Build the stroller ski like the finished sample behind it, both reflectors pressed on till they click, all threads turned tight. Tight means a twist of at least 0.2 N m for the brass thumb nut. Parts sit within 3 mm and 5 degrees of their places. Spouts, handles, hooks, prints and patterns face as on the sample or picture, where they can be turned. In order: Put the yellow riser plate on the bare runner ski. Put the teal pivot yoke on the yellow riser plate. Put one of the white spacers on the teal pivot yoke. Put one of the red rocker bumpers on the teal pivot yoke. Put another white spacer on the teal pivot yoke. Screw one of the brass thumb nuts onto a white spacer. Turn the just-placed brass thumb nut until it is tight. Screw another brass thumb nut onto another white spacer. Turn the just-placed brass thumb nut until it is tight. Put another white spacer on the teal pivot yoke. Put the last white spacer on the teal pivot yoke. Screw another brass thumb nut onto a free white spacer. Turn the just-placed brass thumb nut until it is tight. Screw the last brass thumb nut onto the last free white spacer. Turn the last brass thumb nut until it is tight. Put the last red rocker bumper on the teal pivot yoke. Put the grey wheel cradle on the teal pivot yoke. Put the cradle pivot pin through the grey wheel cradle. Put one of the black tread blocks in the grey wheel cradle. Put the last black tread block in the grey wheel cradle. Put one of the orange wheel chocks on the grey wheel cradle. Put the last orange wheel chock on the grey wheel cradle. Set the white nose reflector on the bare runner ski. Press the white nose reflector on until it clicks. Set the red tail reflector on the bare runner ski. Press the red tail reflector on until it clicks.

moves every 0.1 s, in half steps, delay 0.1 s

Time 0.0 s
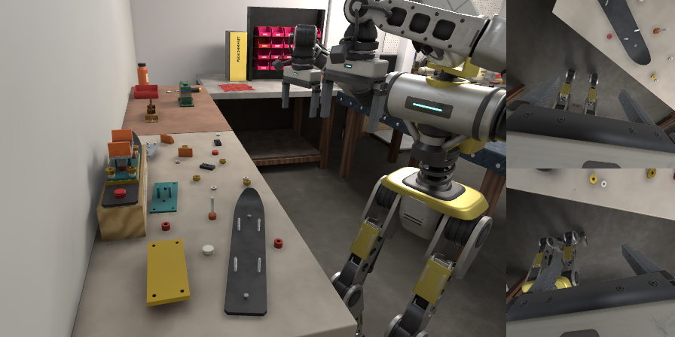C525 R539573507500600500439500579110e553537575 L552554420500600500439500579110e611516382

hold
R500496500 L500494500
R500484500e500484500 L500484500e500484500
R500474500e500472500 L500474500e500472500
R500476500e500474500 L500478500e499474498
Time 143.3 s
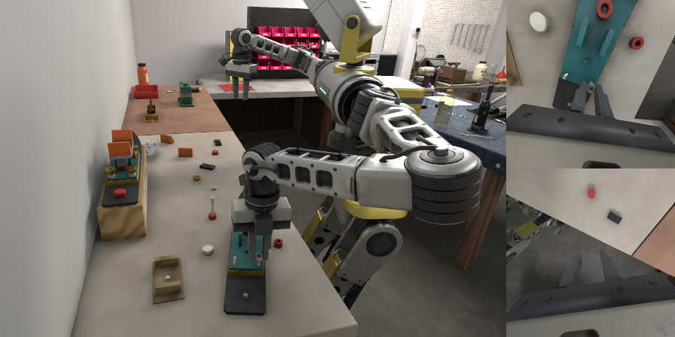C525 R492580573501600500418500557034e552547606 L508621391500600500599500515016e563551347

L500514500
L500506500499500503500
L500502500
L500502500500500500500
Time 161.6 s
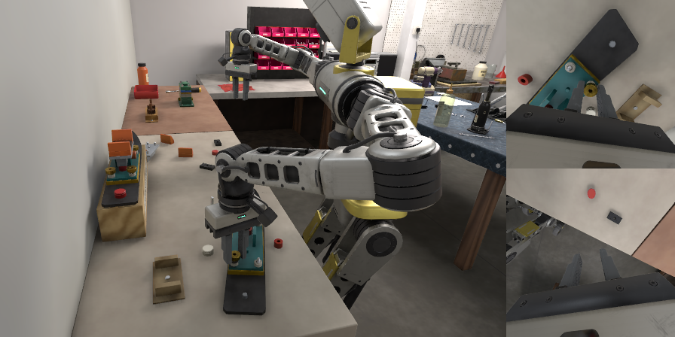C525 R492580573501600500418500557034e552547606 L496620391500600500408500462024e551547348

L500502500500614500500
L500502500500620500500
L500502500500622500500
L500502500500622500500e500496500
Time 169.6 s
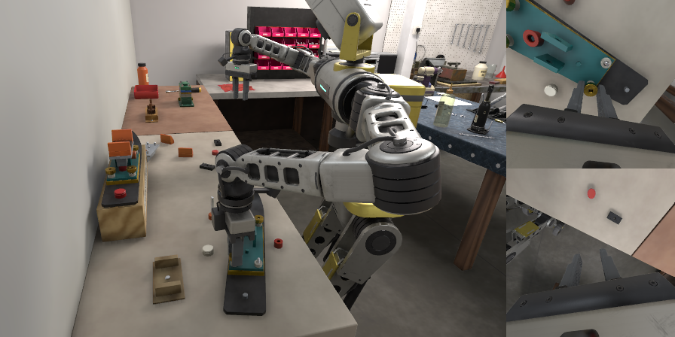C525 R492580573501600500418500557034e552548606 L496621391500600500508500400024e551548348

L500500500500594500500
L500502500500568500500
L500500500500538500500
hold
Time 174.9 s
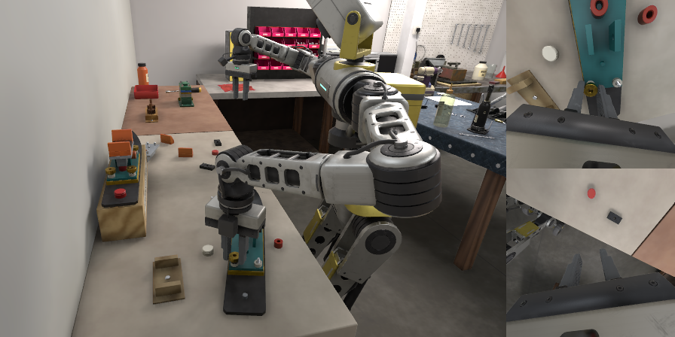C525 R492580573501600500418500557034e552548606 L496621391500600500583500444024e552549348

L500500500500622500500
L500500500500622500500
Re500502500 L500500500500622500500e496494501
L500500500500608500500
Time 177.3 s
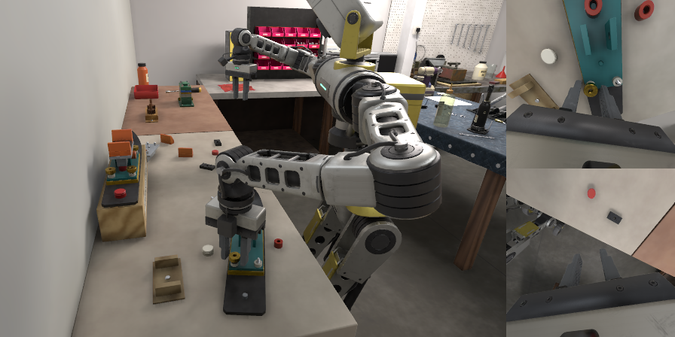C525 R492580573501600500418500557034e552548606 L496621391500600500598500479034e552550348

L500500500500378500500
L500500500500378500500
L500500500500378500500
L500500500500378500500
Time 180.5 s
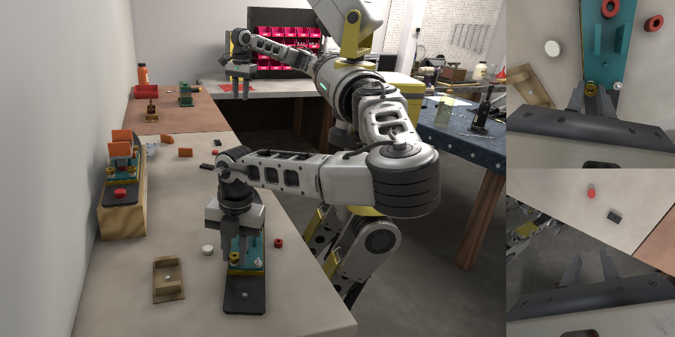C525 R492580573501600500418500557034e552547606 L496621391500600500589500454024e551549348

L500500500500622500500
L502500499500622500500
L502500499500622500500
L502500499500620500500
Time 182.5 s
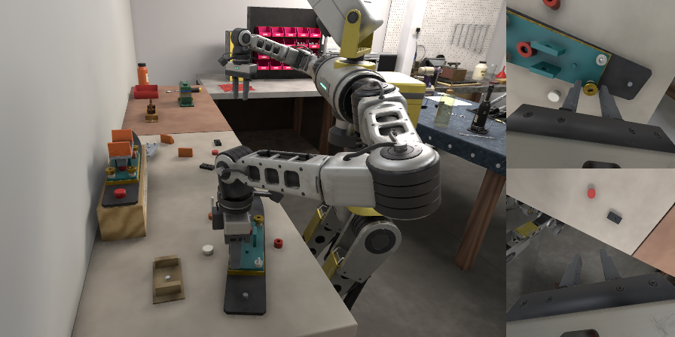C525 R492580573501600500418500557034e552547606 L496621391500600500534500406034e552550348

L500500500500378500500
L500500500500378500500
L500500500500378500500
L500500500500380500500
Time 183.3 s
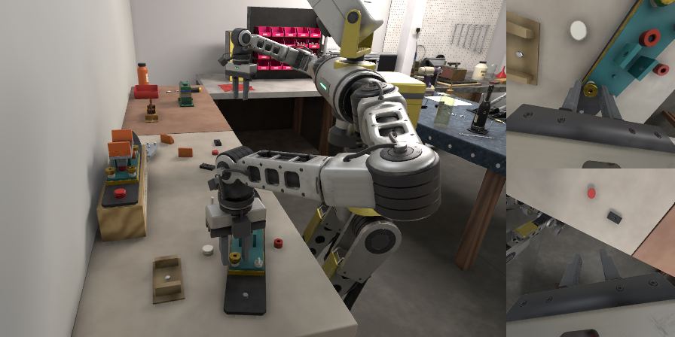C525 R492580573501600500418500557034e552547606 L496621391499600500584501555034e552550348

L502502499502378499500
L500500500502378499500
L500500500500378500500
L500500500500378500500
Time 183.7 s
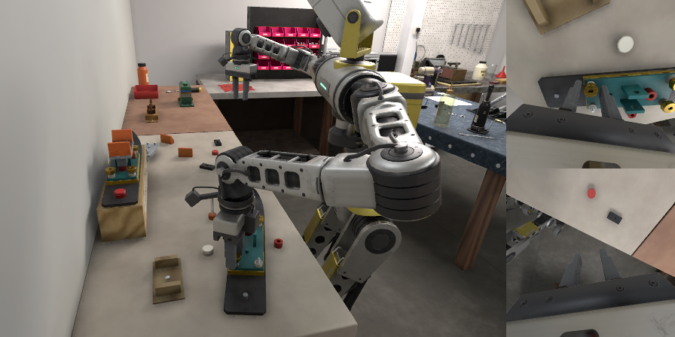C525 R492580573501600500418500557034e552547606 L496621391500600500509500600034e552551348

L500500500500378500500
L500500500500378500500
L500500500500380500500
L500500500500380500500
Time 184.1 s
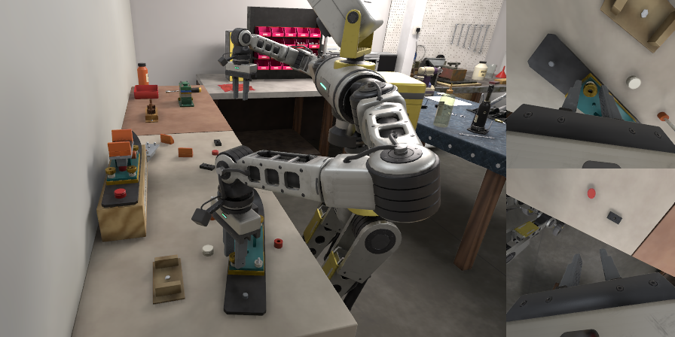C525 R492580573501600500418500557034e552547606 L496622391500600500428500569034e552551348

L500500500500378500500e497494499
L500500500500378500500
L500500500500380500500
L500500500500384500500
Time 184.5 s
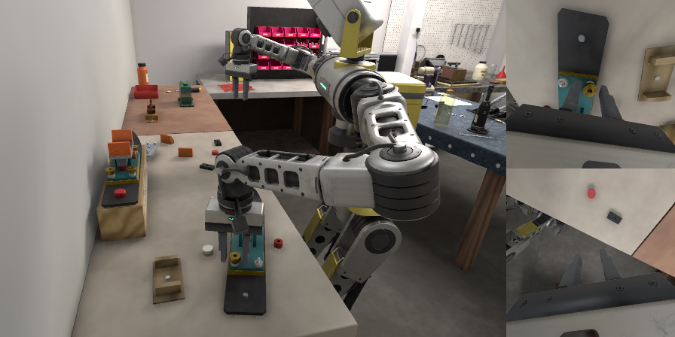C525 R492580573501600500418500557034e552547606 L496621391500600500401500487034e552551348

L500500500500396500500
L500500500500434500500
hold
hold
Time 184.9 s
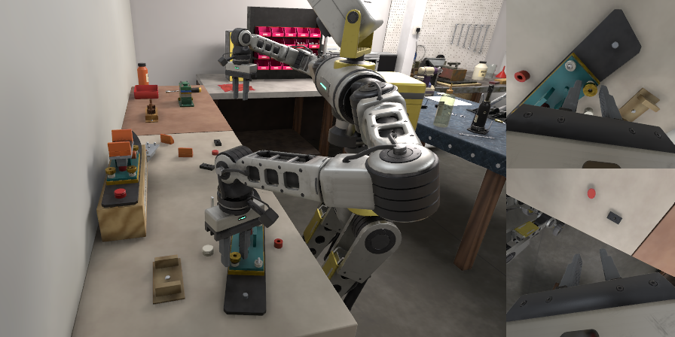C525 R492580573501600500418500557034e552547606 L496621391500600500420500440034e552551348

hold
L500500500500500500466
hold
hold
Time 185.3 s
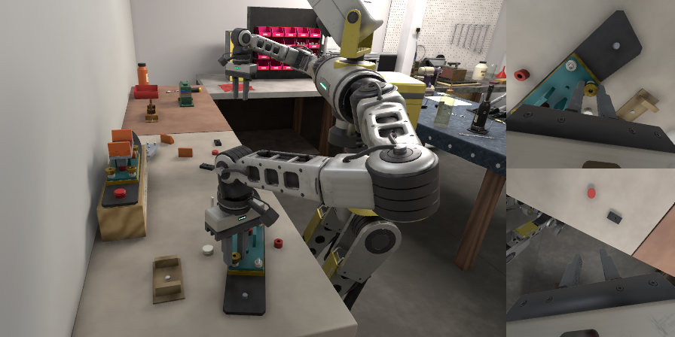C525 R492580573501600500418500557034e552547606 L496621391500600500420500440023e552551348

hold
L500500500500506500500
L500500500500516500500
L500500500500544500500
L500500500500584500500
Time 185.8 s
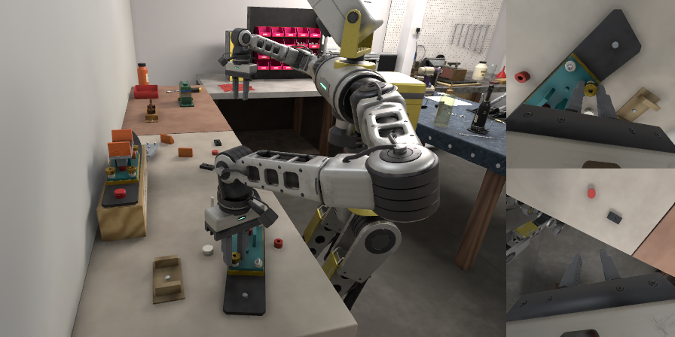C525 R492580573501600500418500557034e552547606 L496621391500600500415500448023e552551348

L500500500500612500500
L500500500500622500500
L500500500500622500500
L500500500500622500500
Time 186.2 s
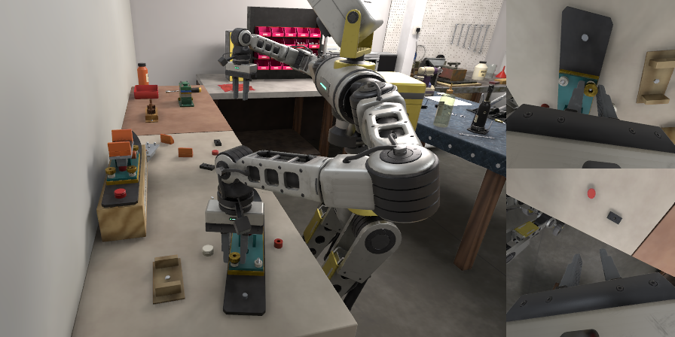C525 R492580573501600500418500557034e552547606 L496621391500600500404500526023e552551348

L500500500500622500500e499494498
L500500500500622500500
L500500500500622500500
L500500500500622500500
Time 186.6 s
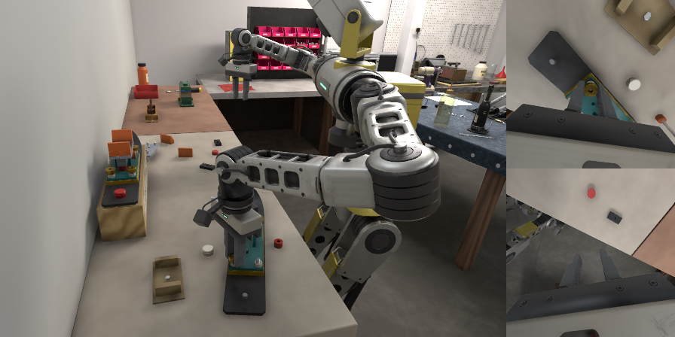C525 R492580573501600500418500557034e552547606 L496621391500600500461500592023e552551348

L500500500500622500500
L500500500500622500500
L500500500500620500500
L500500500500620500500
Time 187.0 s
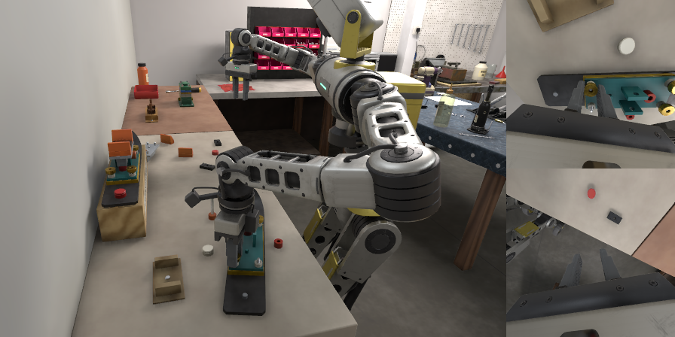C525 R492580573501600500418500557034e552547606 L496622391500600500548500588023e552551348

L500502500500622500500
L500504500500622500500e496494499
L500506500500622500500
L500508500500622500500
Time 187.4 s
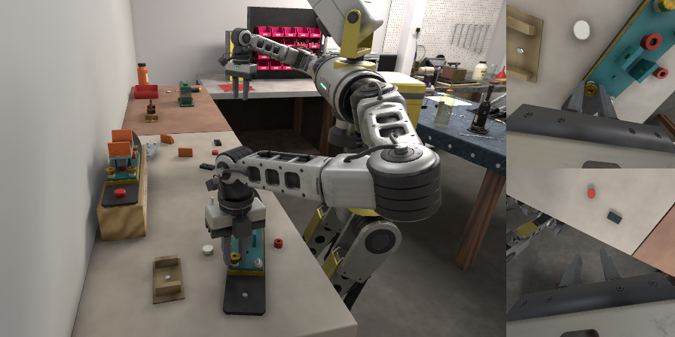C525 R492580573500600500418500557034e552547606 L496622391500600500598500518023e552550348

L500510500500622500500
L500510500500622500500
L500512500500622500500
L500514500500622500500
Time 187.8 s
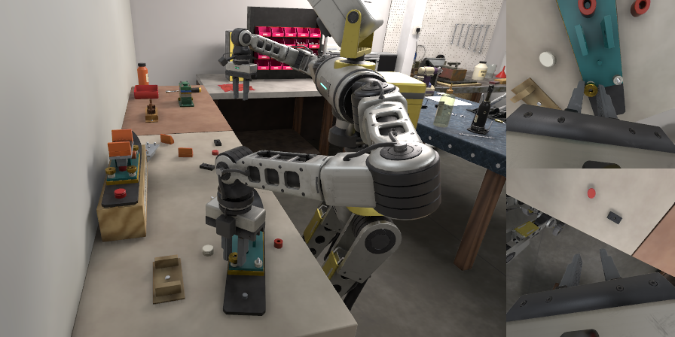C525 R492580573500600500418500557034e552547606 L496622391500600500575500434023e552550348

L500516500500610500500
L500516500500590500500
L500516500500570500500
L500516500500552500500
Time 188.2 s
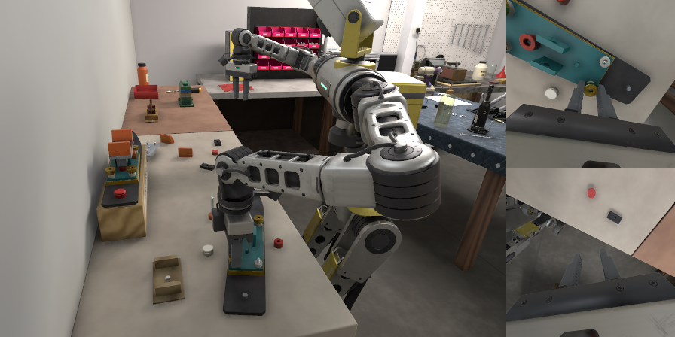C525 R492580573500600500418500557034e552547606 L496622391500600500511500401023e552551348

L500516500500538500500
L500516500500526500500
L500516500499516498500
hold
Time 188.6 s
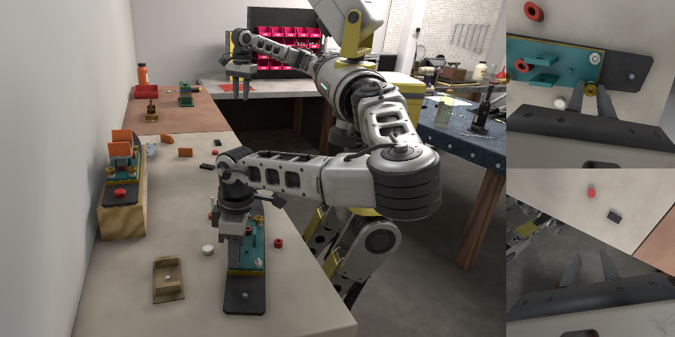C525 R492580573500600500418500557034e552547606 L496622391499600500487500401023e552551348

hold
L500508500
L500504500
L500502500
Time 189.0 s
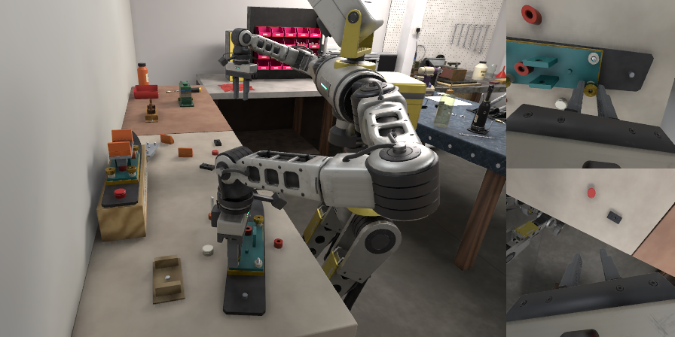C525 R492580573501600500418500557034e552547606 L496622391500600500486500401023e551551348

L500502500500502500511
hold
hold
hold
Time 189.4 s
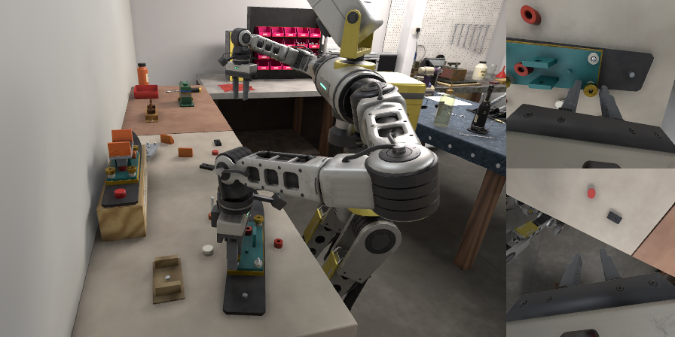C525 R492580573501600500418500557034e552547606 L496622391500600500485500401034e551551348

L500498500
L501482502
L502464506500496500500
L502442527500482500500
L502430552500464500500e472486505
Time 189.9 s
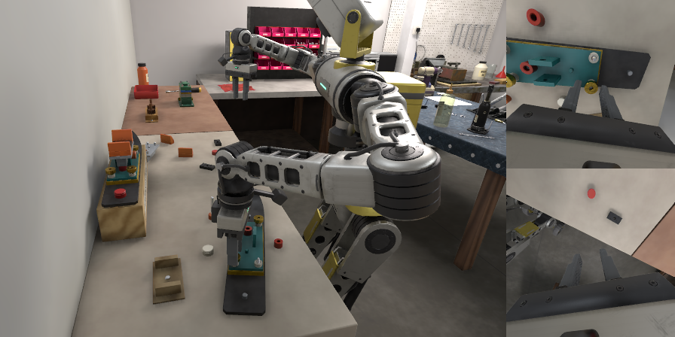C525 R492580573501600500418500557034e552547606 L496617392500600500488500401034e551550348

L502448585500444500500e441490513
L504474608500426500500
L507492618500418500500
L505496620502416499510
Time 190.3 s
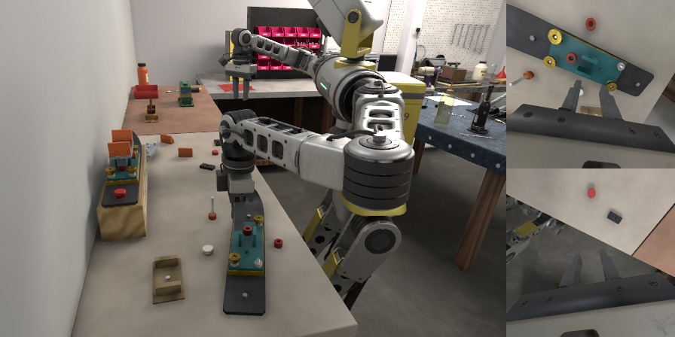C525 R492580573501600500418500557034e552547606 L497607411500600499532500405034e535549353

L506500622502416499500
L507502624502414499500
L507502626500414500500e395512597
L507500626500414500500e404508607
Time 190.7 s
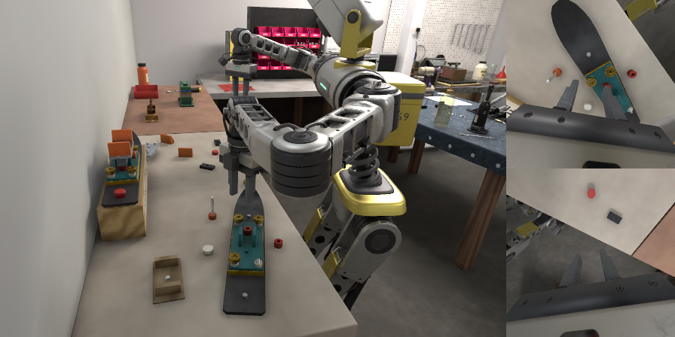C525 R492580573501600500418500557034e552547606 L498607438500600500581500441044e512553370

L505498625502412499500
L505502625502412499500
L507516626500414500500
L507532626501414502500
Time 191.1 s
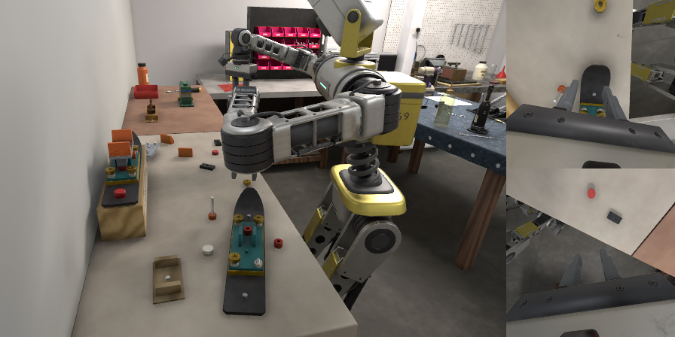C525 R492580573501600500418500557034e552547606 L499607464500600499600500501044e496556396

L507554618503420501500
L505568606502428499500
L503560575502448499500
L501540542503470501500
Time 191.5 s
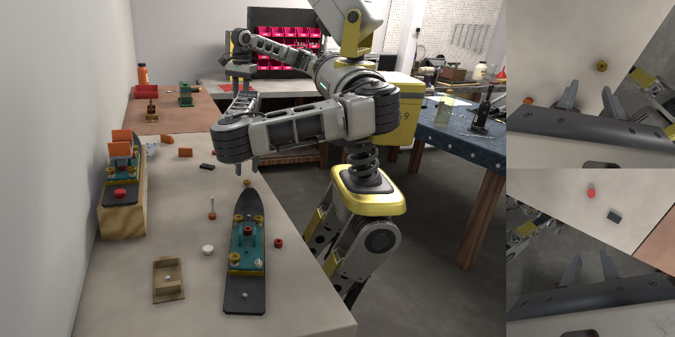C525 R492580573501600500418500557034e552547606 L501619488501600499584500554044e494565418

L499520517503486501500
hold
hold
L499500498500500500500
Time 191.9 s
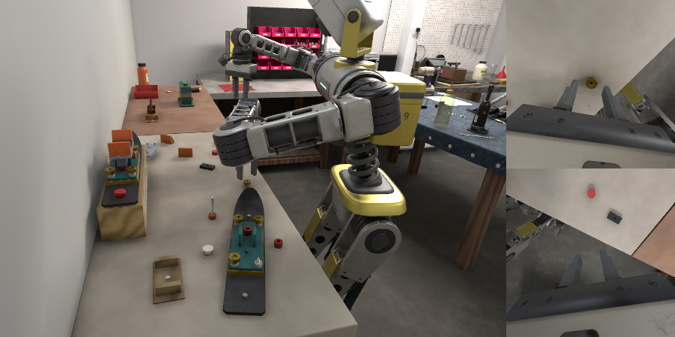C525 R492580573501600500418500557034e552547606 L501623492500600500579500562044e495567420

hold
L500500500
Re494516500 Le498508501
L501510502
L501522504
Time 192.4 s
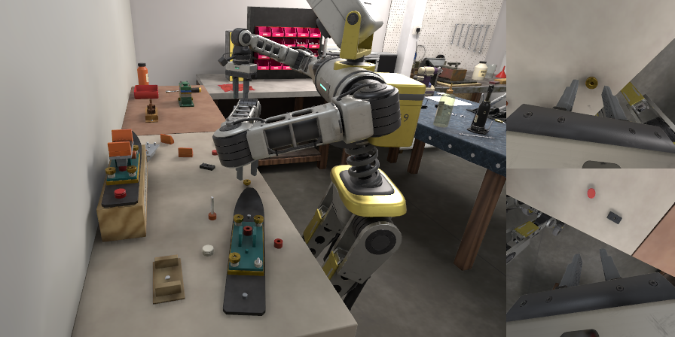C525 R492580573501600500418500557034e551549606 L501624492500600500579500562044e494569420

L501528504
L503530501
L500520500
hold
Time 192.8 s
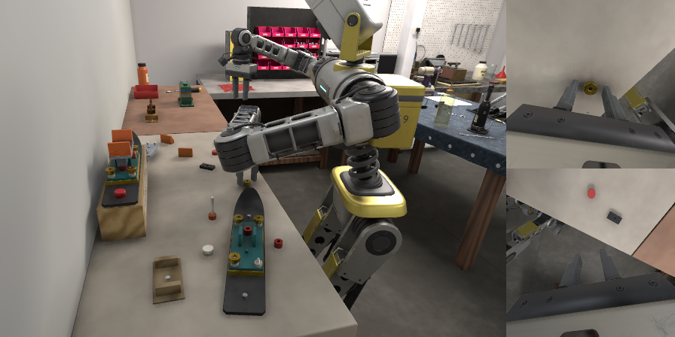C525 R492580573501600500418500557034e551549606 L501629493500600500579500562044e495571421

hold
hold
L500500500500500500460
L500500500500500500460
L500500500498500501464
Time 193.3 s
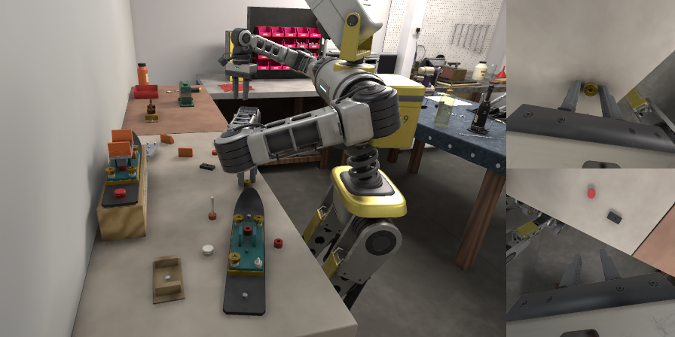C525 R492580573501600500418500557034e551549606 L501629493500600500579500562023e495571420

hold
L500492494500494500500
L499476477501482502500
L499452452501464502500
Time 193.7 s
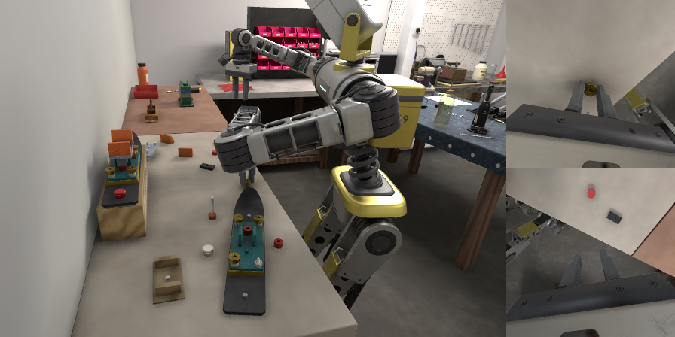C525 R492580573501600500418500557034e551549606 L501627490499600500575501566023e495571419

L499428425500442500500
L496418404499424498500
L493424393499416498500
L490444390499414498500e527474395
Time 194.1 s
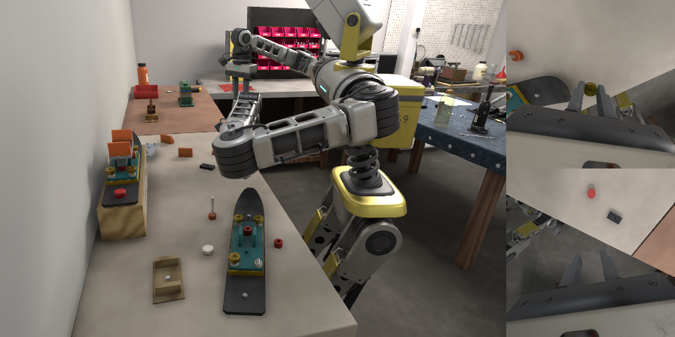C525 R492580573501600500418500557034e552549606 L500611472499600500533500594023e497566400

L488470390497414499500
L486490391497414499500
L488498390500414500500
L490500392500414500500
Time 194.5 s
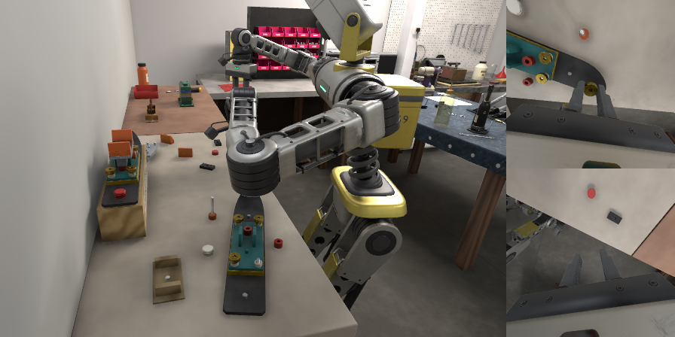C525 R492580573501600500418500557034e551549606 L497607448500600500470500595023e507563378

L493500393498416501500
L495500392498416501500
L499500393500414500500
L508500394499414498500
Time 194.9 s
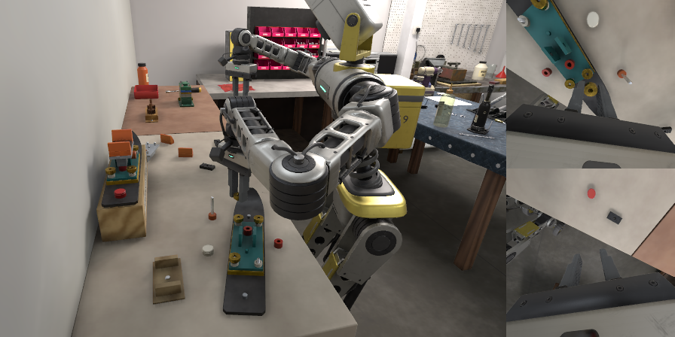C525 R492580573501600500418500557034e551549606 L496607425500600500419500558023e526561360

L514500394499416498500
L523500396500416500500
L540502397500416500500
L551510404498420501500
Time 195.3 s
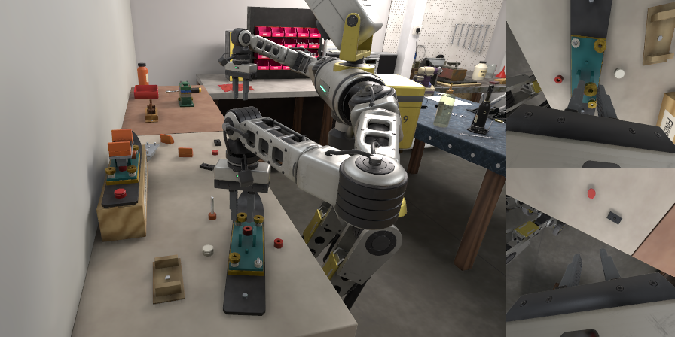C525 R492580573501600500418500557034e551549606 L501607402501600500400501499023e550554349

L549528419498432501500
L538536441499452498500
L519526469499474498500
L506510487500490500500
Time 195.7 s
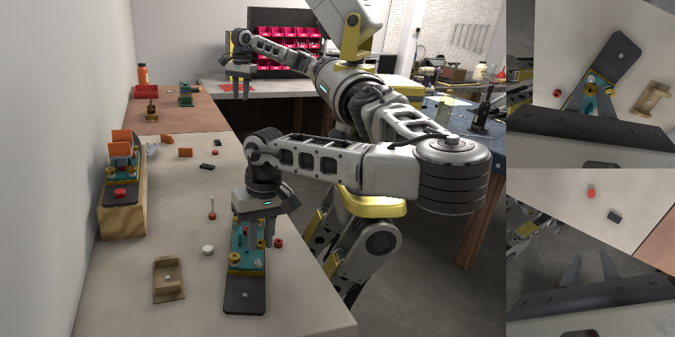C525 R492580573501600500418500557034e551549606 L510613389501600500408501462023e566547347

hold
L500500500
hold
hold
L497500503498486501500
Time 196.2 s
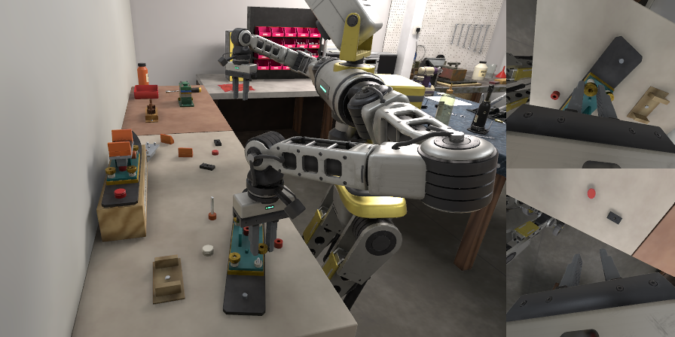C525 R492580573501600500418500557034e551549606 L510613389501600500408501461023e566546347

L494502506498472501500
L494510508501466502500
L494518508501468502500
L497524505500480500500
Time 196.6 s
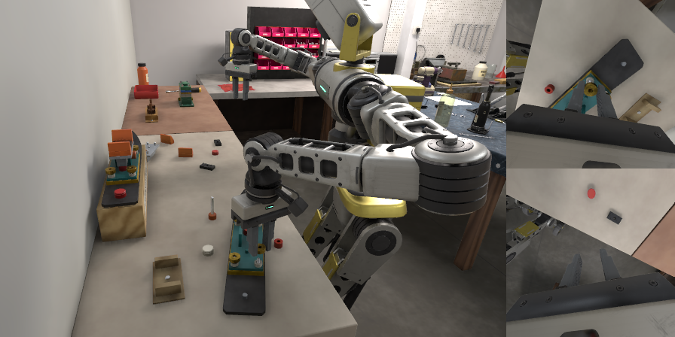C525 R492580573501600500418500557034e551549606 L509615390500600500419500442023e564548347

L498524501
L500522500
L500518500500506500500
L500510500500536500500
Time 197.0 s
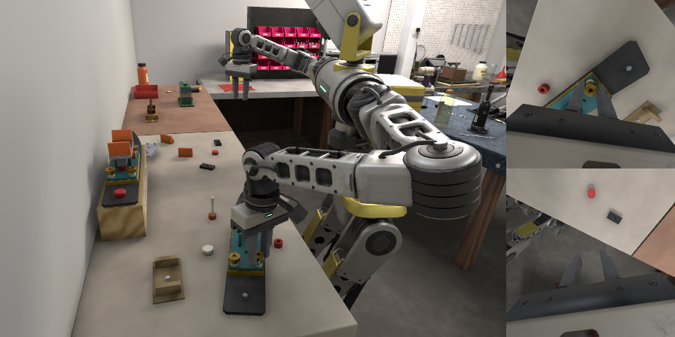C525 R492580573501600500418500557034e551549606 L508620391500600500420500440023e563549347

L500504500500574500500
L500504500500602500500
L500504500500616500500
L500502500500622500500
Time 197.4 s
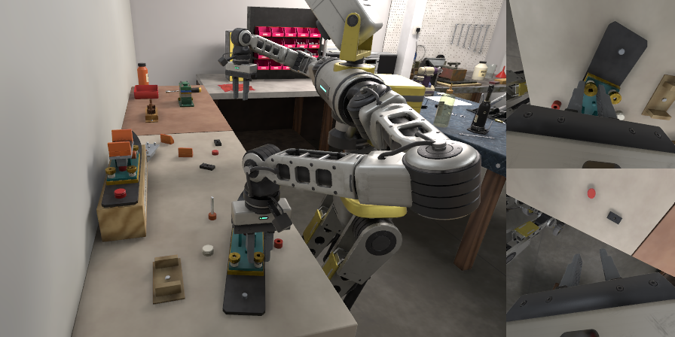C525 R492580573501600500418500557034e551549606 L508620391500600500400500503023e563549347

L500502500500622500500
L500502500500622500500
L500502500500624500500
L500502500500624500500
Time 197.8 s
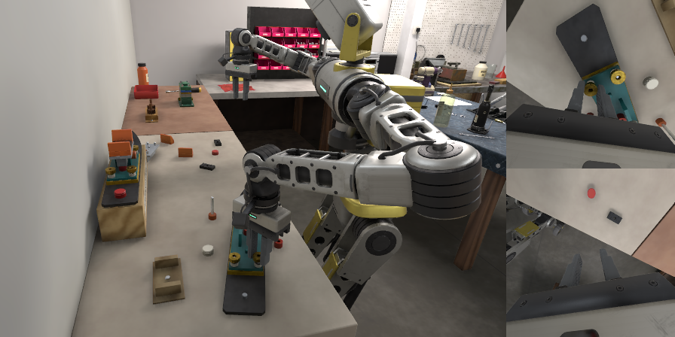C525 R492580573501600500418500557034e551549606 L508620391500600500440500580023e563549347

L500502500500624500500
L500502500500622500500
L500502500500622500500
L500502500500624500500
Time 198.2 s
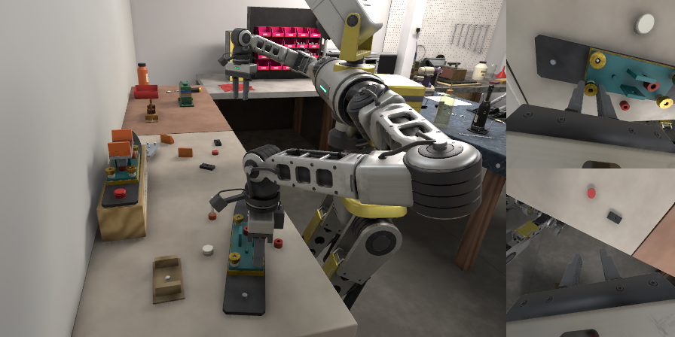C525 R492580573501600500418500557034e551549606 L508620391500600500525500597023e563549347

L500502500500624500500
L500502500500624500500
L500502500500624500500
L500502500500622500500
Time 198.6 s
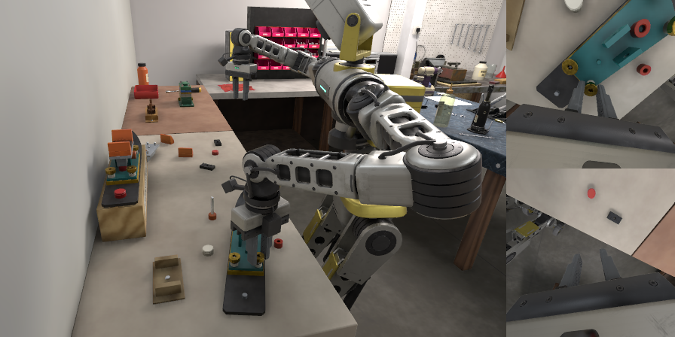C525 R492580573501600500418500557034e551549606 L508620391500600500592500540023e563549347

L500502500500622500500
L500502500500624500500
L500502500500624500500
L500502500500624500500
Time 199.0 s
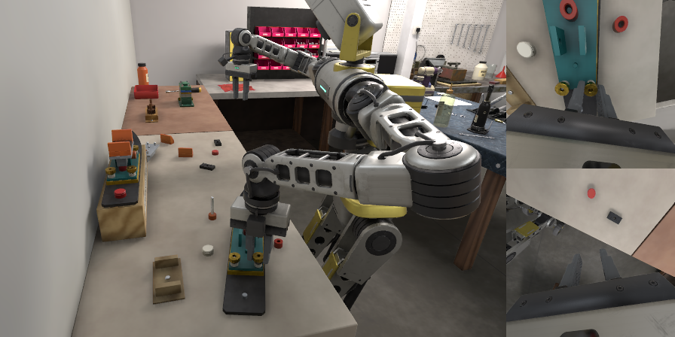C525 R492580573501600500418500557034e551549606 L508620391500600500588500453023e563549347

L500502500500624500500
L500502500500622500500
L500502500500622500500
L500502500500624500500
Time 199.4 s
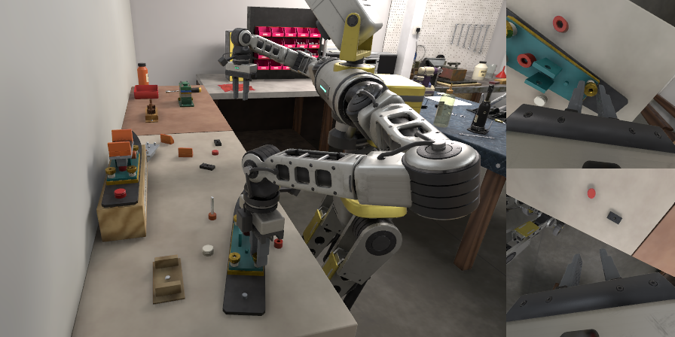C525 R492580573501600500418500557034e551549606 L508620391500600500519500402023e563549347

L500502500500618500500
L500502500500584500500
L500502500500546500500
L500502500500520500500
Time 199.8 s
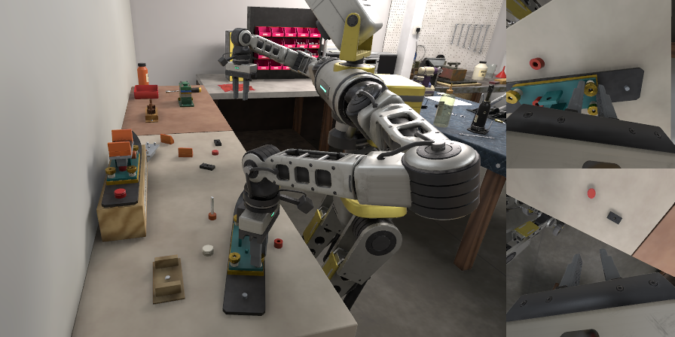C525 R492580573501600500418500557034e551549606 L508620391500600500459500409023e563549347

hold
hold
L500502500500502500511
hold
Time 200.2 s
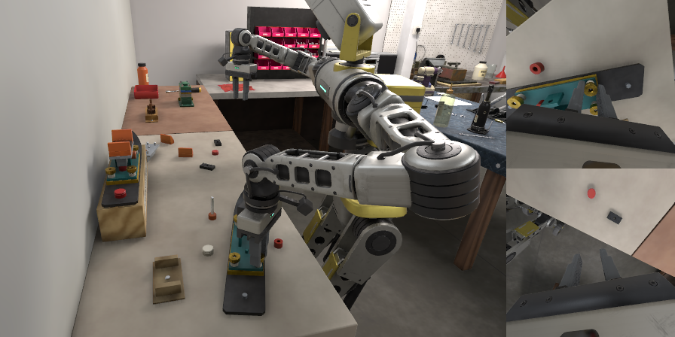C525 R492580573501600500418500557034e551549606 L508620391500600500456500410028e563549347

hold
hold
L500500500500492500500
L500500500500450500500
